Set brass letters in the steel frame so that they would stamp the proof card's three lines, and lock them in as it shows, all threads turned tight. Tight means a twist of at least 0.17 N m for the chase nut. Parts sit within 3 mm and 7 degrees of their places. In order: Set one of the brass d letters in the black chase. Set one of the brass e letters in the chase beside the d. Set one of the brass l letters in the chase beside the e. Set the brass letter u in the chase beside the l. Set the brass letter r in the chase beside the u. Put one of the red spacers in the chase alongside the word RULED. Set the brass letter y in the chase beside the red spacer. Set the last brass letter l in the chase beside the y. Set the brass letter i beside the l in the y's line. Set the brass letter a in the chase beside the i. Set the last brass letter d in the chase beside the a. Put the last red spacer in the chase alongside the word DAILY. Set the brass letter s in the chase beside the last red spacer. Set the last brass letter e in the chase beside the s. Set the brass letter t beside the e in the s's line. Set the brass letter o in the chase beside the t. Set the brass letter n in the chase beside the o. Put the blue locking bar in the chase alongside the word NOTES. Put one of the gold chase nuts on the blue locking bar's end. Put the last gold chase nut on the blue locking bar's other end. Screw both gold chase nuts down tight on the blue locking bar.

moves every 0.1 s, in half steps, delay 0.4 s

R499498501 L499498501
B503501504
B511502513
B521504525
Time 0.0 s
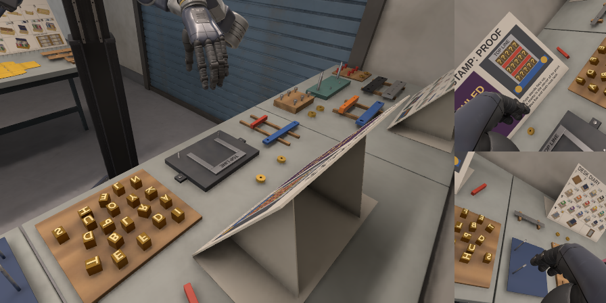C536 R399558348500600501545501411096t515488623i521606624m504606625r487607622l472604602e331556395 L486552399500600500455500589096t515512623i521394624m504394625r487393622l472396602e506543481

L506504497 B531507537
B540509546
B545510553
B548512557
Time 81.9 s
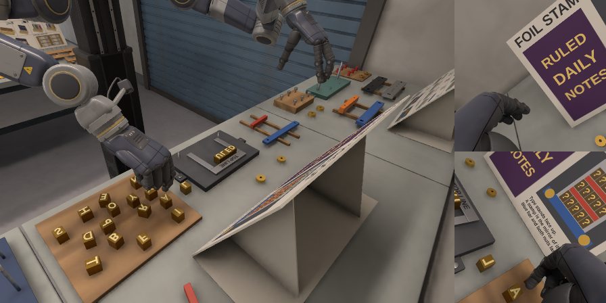C536 R466594348500600500597500476015t515526624i516568625m506544574r490540566l478540559e372508346 L550552413500600500425500566096t515512623i521394624m504394625r487393622l472396602e538543497

hold
hold
hold
R499500503
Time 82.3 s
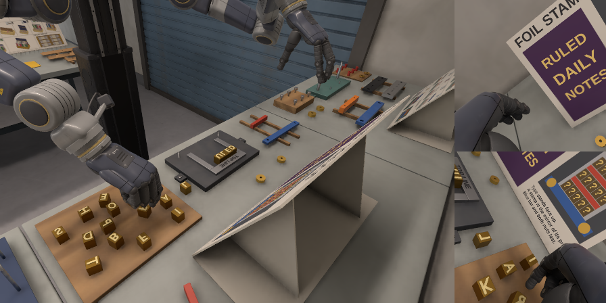C536 R462598342500600500598500482015t515526624i516568625m506544574r490540566l478540559e369505347 L550552413500600500425500566096t515512623i521394624m504394625r487393622l472396602e538543497

R499502503
R499512503
R501522502498500501500
R501524502
R499518503
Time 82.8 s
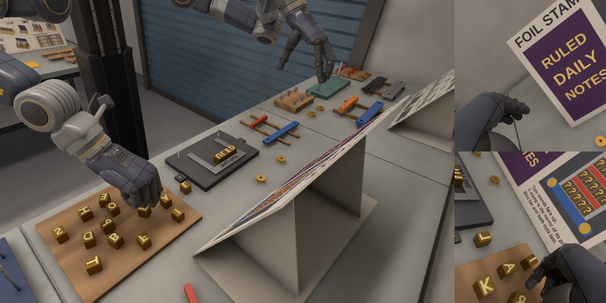C536 R462598342500600500598500482015t515526624i516568625m506544574r490540566l478540559e369506347 L550552413500600500425500566096t515512623i521394624m504394625r487393622l472396602e538543497

R499510503
hold
hold
hold
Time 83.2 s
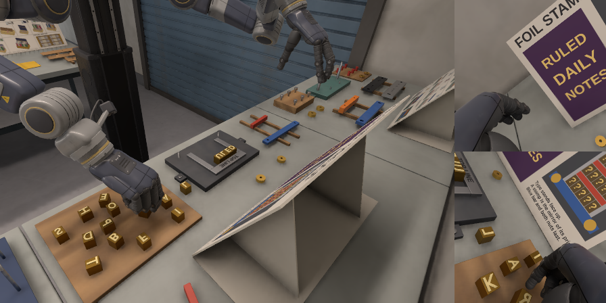C536 R462602342500600500598500482015t515526624i516568625m506544574r490540566l478540559e370509346 L550552413500600500425500566096t515512623i521394624m504394625r487393622l472396602e538543497

Rt500504500i500497500
hold
Ri500497500
Rt500503500i500497500
Ri500497500
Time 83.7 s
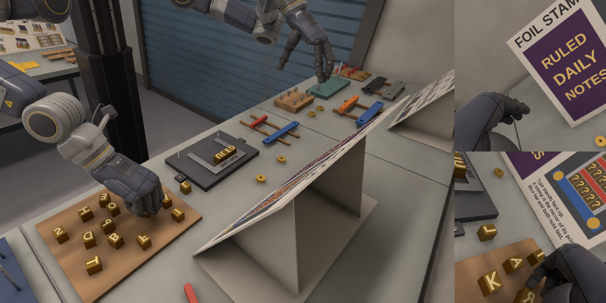C536 R462603342500600500598500482015t515526624i516568625m506544574r490540566l478540559e370510346 L550552413500600500425500566096t515512623i521394624m504394625r487393622l472396602e538543497

Rt500501500i500499500
Rt501507498i501494498m500500498r500500498l501500499
Rt501512496i501489496m500500497r500500497l501500497
R498488501t501513496i501488496m500500497
R498470501i502488496m500500497r500500497l501500497e497476504
R501460506499502498500i502488497m500500497r500500497e498468505
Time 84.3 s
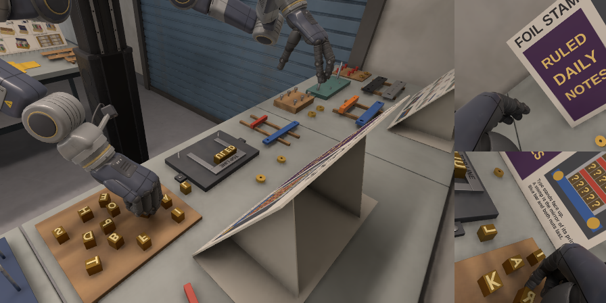C536 R462603342500600500598500482009t515530624i516565625m506544574r490540566l478540559e370510346 L550552413500600500425500566096t515512623i521394624m504394625r487393622l472396602e538543497

R506460513499504498500m500500497l501500498e506472504
R514468520500506500500m500500497r500501497l500500498e511480499
R526474532501508502500e521496492
R535482547501514502500m500500497r500501497l500500498e525522486
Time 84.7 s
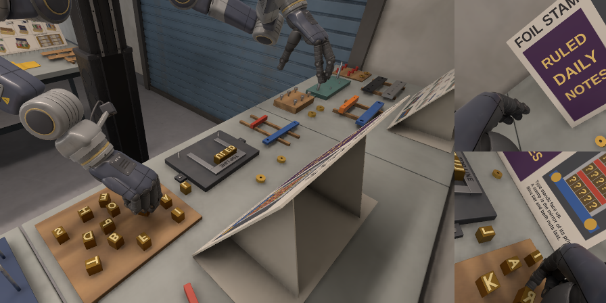C536 R462601342500600500598500482007t515532624i515564625m506544571r490540563l479540556e370507347 L550552413500600500425500566096t515512623i521394624m504394625r487393622l472396602e538543497

R544488557500520500500e534548482
R556492569500524500500m500500497r500501498l500501498e551570476
R566494580500532500500e585578474
R572496588499536498500e619570480
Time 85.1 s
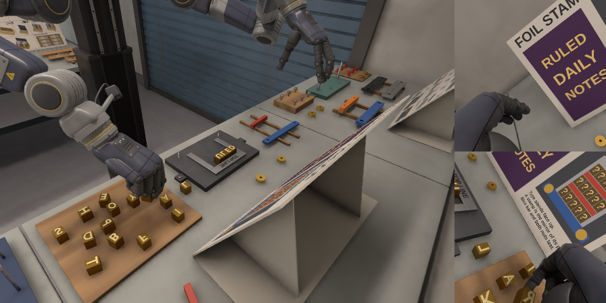C536 R465594346500600500598500478007t515532624i516564625m507544567r490541559l479540554e372503347 L550552413500600500425500566096t515512623i521394624m504394625r487393622l472396602e538543497

R574496591499536498500m500501499r500501499l500501499e642558491
R569500587500532500500e647550508
R559504574498526501500e631542520
R544508557498518501500e599526522
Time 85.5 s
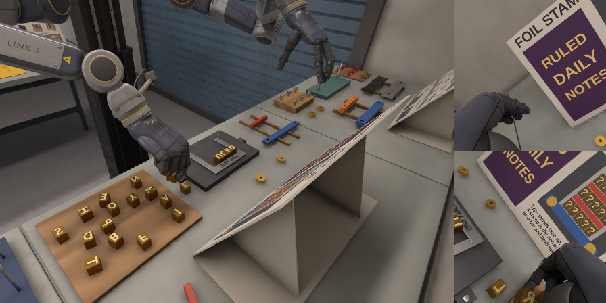C536 R477592360499600500592501460007t515532624i516563625m507544564r490542557l478541552e383517342 L550552413500600500425500566096t515512623i521394624m504394625r487393622l472396602e539543496

R526512536500512500500
R511512519
R503506507
hold
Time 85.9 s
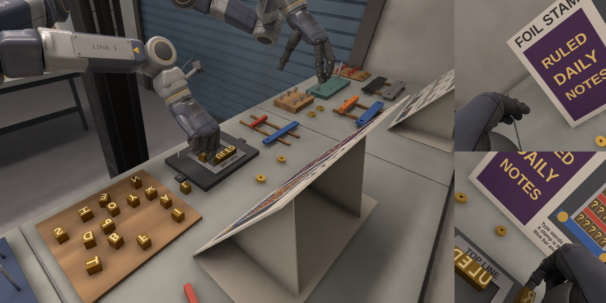C536 R492592378500600499580500440008t515532624i516564625m507545563r490542556l478541551e412528343 L551552413500600500425500566096t515512623i521394624m504394625r487393622l472396602e538542497

hold
hold
R498508501
R496518500502500499500
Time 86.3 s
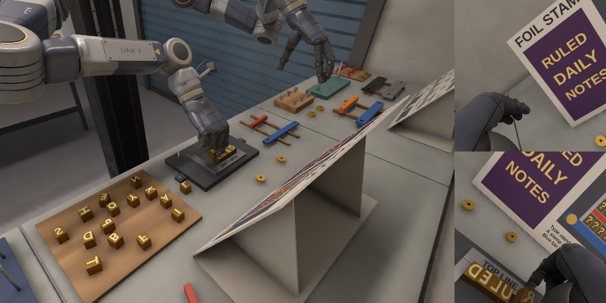C536 R497595384500600499576500436008t515532624i516564625m507545563r490542556l478541551e421531346 L550552413500600500425500566096t515512623i521394624m504394625r487393622l472396602e538543497

R496520500
R498514501
R502508504
R503502505
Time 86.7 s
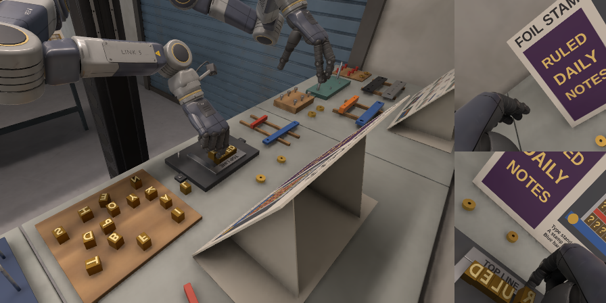C536 R497596384500600500577500436008t515532624i516564625m507545563r490542556l478541551e421531346 L551552413500600500425500566096t515512623i521394624m504394625r487393622l472396602e538543497

R502504504
R499510503
R498512501
R499510498
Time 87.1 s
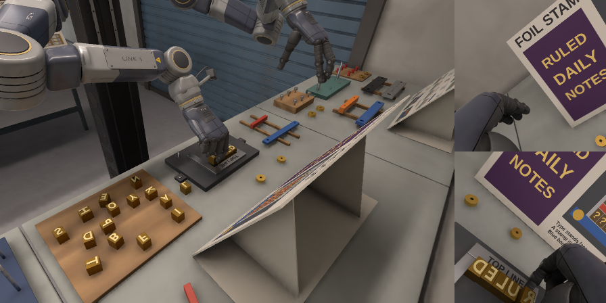C536 R497599384500600500577500436008t515532624i516564625m507545563r490542556l478541551e421534346 L550552413500600500425500566096t515512623i521394624m504394625r487393622l472396602e538543497

hold
hold
hold
hold
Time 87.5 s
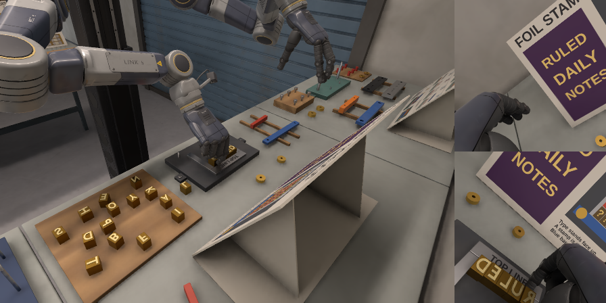C536 R497601384500600500577500436008t515532624i516564625m507545563r490542556l478541551e421535347 L550552413500600500425500566096t515512623i521394624m504394625r487393622l472396602e538543497

hold
Li499500500m500507500r500502500
Li497500500m500533494r500520501l501508504
Li495500500m501555473r501551487l503537506
Li495500500m502550457r502562457l507561486
Lm502527461r502541448l506553460
Lr502514463l504526456
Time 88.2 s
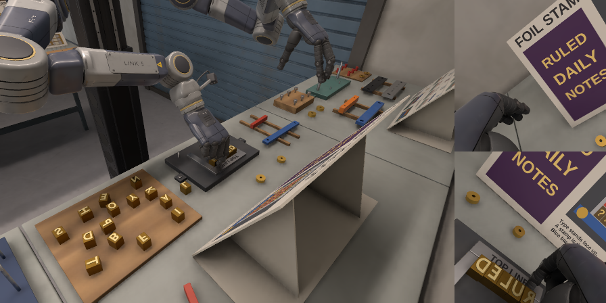C536 R497602384500600500577500436008t515532624i516563625m507545563r490542556l478541551e421535347 L550552413500600500425500566096t515512623i520394624m504399625r488395622l472396602e538543497

Lm500502493r501501487l500503475
Lm500500495l500500492
Rt502511497i501490497 Lt500498501i500506502r500499496l500499495
Rt501504499i501496499 Lt500490502i500516502
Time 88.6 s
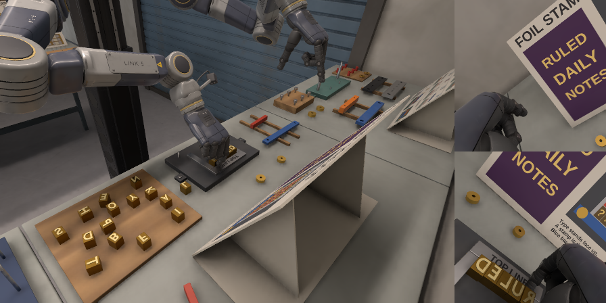C536 R497602384500600500577500436008t515532624i516563625m507545563r490542556l478541551e421535347 L550552413500600500425500566072t515512623i515395624m506456581r490460575l479461578e538543497

Rt500499500i500501500 Lt500488501i500516501
Rt500498500i500502500 Lt500487501i500511500
Rt500498500i500503500 Li500510499
Ri500502500 Li500512500
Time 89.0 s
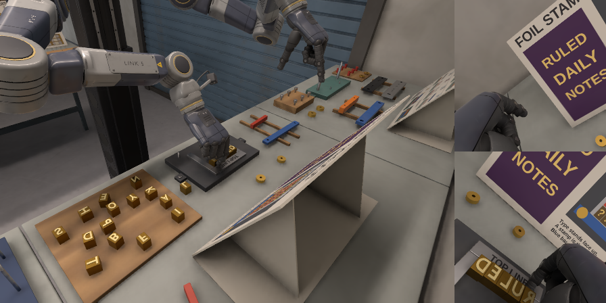C536 R497602384500600500577500436008t515531624i516563625m507545563r490542556l478541551e421535347 L550552413500600500425500566069t515511623i515398625m506456575r490460567l478461561e538543497

Lt500497498i500512500
Lt500493499i500512500
Lt500490500i500511500
Ri500501500 Lt500489500i500505500
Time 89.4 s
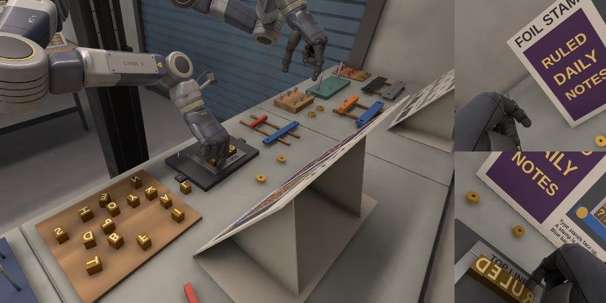C536 R497602384500600500577500436012t515529624i516565625m507545563r490542556l478541551e421535347 L550552413500600500425500566045t515496626i515417625m506456575r490459566l478461560e538543497

Lt500489500i500504500
Lt500490500
Li500501500
Lt500492499i501510498m500500499r500500499l501500499
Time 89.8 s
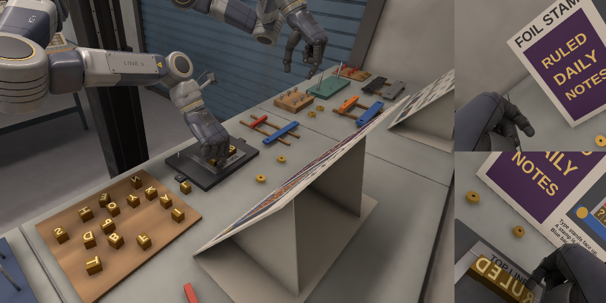C536 R497602384500600500577500436012t515528624i516566625m507545563r490542556l478541551e421535347 L550552413500600500425500566029t515488625i515431626m506456574r490459566l478461560e538543497

Lt500498500i500501500m500500499r500501500l501500500
Ri500501501 Lt500493499i500506499
Lt499499500i499495501m500500501r500500501
R498484501e504486498 L492508511
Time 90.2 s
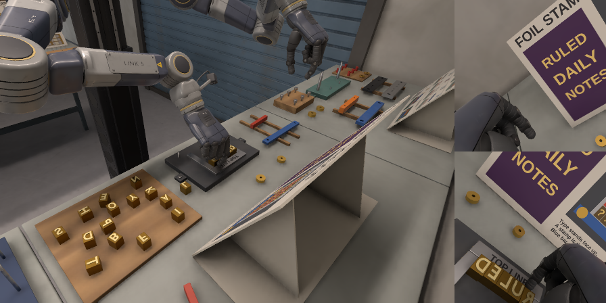C536 R497602384500600500577500436012t515528624i516566625m507545563r490542556l478541551e421535347 L550552413500600500425500566017t515477625i515433625m506456574r490459566l478461560e538543497

R497466499e503476496 L485522525
R493460494t500499500m500499504r500499502l501499502e495474494 L477540541
R484466490t500498500m500499506r500499504l500499504 L469552556
R467474476m500500506l500499503 L466560564
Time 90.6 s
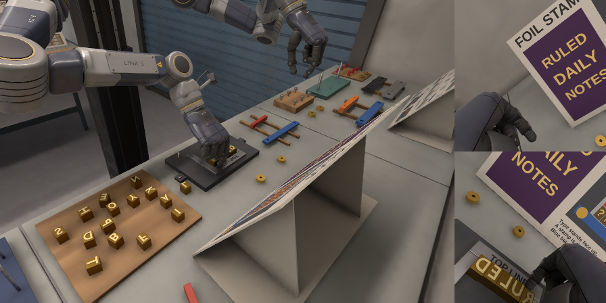C536 R497601384500600500577500436013t515528624i516567626m507545563r490542556l478541551e421535347 L550552413500600500425500566011t515472624i515436625m506456574r490460566l479461560e538543497

R447482463m500500506r500499506l500499505 L464564565500498500500
R428490445500498500500i499500499m500500502l500500503e400478480 L466562560e446554563
R414496434t500499500m500500502r500499505l500500503e376472485 L469558552e443546558
R406498427500496500500i499500500m500500502r500500502e362468498 L474554543e441542549
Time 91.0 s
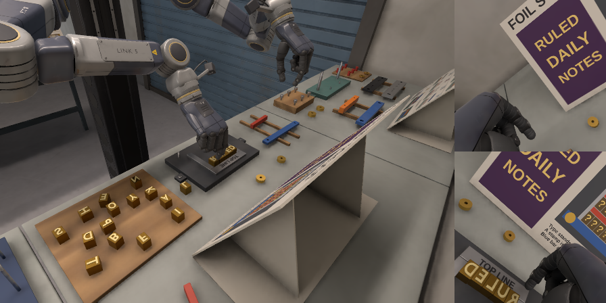C536 R495594382500600500577500436014t515527624i516567626m507544567r490541559l478540554e419530345 L545562423500600500425500566013t515473624i515434626m506456575r490460566l479461560e534551505

R406500427m500500503r500500502l501499502e357462511 L477554540
R413502432500498500500l501499502 L481556535
R421506440500498500500 L484558532
R435510451 L487560524
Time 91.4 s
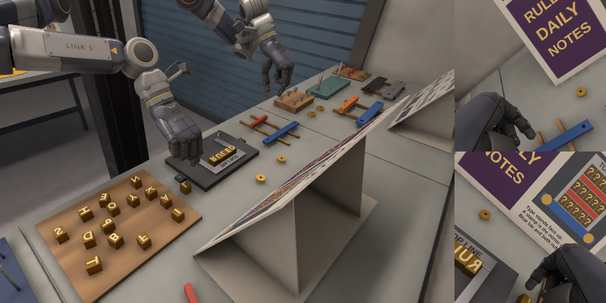C536 R479592369500600500577500437015t515526624i515567625m507544571r490540565l478540557e398526341 L539575436500600499425500566013t515473624i515434626m506456575r490460566l479461560e522563519

R448516460500498500500e444478526 L489560518e444518526
R465522472 L494552511
R479524483 L497542508500498500500
R491516495 L498524505
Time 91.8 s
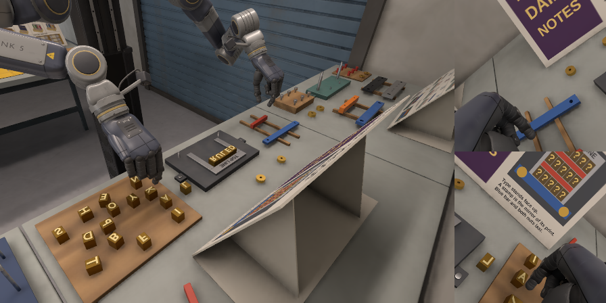C536 R461593355500600500579500438015t515526624i515568626m507544574r490540566l479539560e370519346 L535588443500600500425500566013t515473624i515434626m506456575r490460566l479461560e507572528

L499508503
R498500501
hold
hold
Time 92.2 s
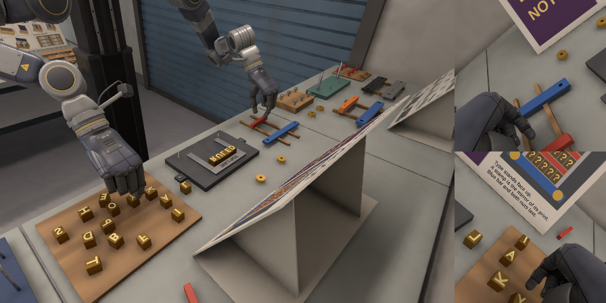C536 R454598349500600500579500439015t515526624i515568626m507544574r490540566l479539560e361517350 L534598445500600500424500565013t515473624i515434626m506456575r490460566l479461560e497575533

hold
hold
L497498504
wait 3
L502514504500498500500
L502526504500496500500
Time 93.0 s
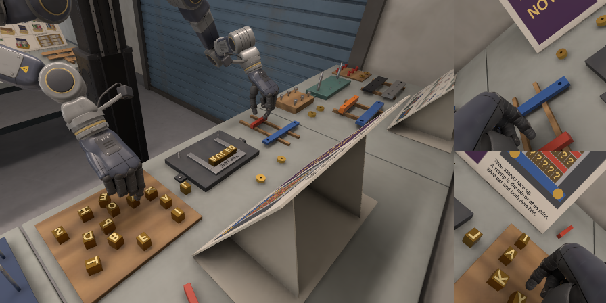C536 R454598349500600500579500439015t515526624i515568626m507544574r490540566l479539560e360518351 L534598445500600500424500565013t515473624i515434626m506456575r490460566l479461560e496576533

L500528504
L499522503
L498512501
L498504501
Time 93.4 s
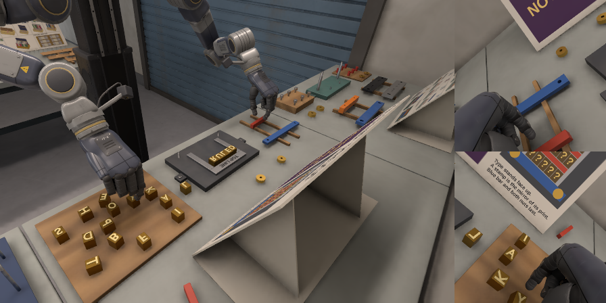C536 R454598349500600500579500439015t515526624i515568626m507544574r490540566l479539560e361518351 L534601445500600500423500564013t515473624i515434626m506456575r490460566l479461560e495576534

hold
hold
Lt500496500i500505500
Lt500490500i500506500
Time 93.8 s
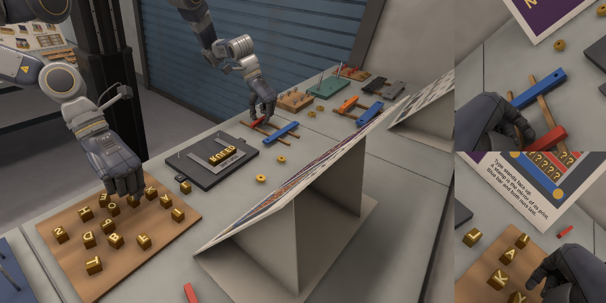C536 R454598349500600500579500439015t515526624i515568626m507544574r490540566l479539560e361518351 L534604445500600500423500564013t515473624i515434626m506456575r490460566l479461560e492576534

Lt500495500i500506500
Lt501496500i501506500
Li500503499
Lt501494499i501507498m500500498r500500499l500500499
Lt501489497i502510496m500500497r500500497l500500497
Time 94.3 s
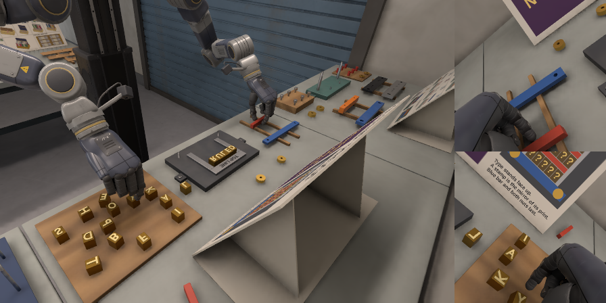C536 R454598349500600500579500439015t515526624i515568626m507544574r490540566l479539560e361518351 L534605445500600500423500564007t515469624i515437626m506456575r490460566l479461560e492576534

Lt501487496i502512496m500500497
L498496501m500500497r500500497l501500497
L498480501t501487496i502512496m500500497r500500497l501499497
L497464499500502500500m500500497r500500497
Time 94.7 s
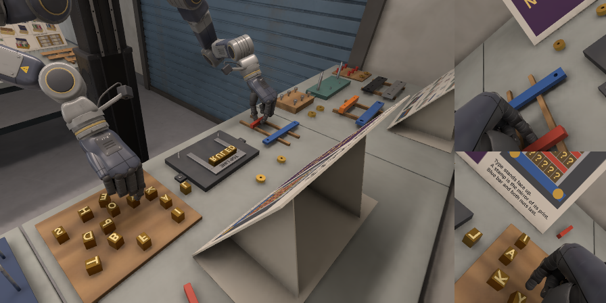C536 R454598349500600500579500439015t515526624i515568626m507544574r490540566l479539560e361518351 L534605445500600500423500564002t515466624i516442625m506456574r490460566l479461560e492576534

L491462491500504500500m500500497r500500497l500500498
L483466482500508500500m500500497r500500497l500500498
L473474471500510500500
L463478460500512500500m500500497r499499498l500499498
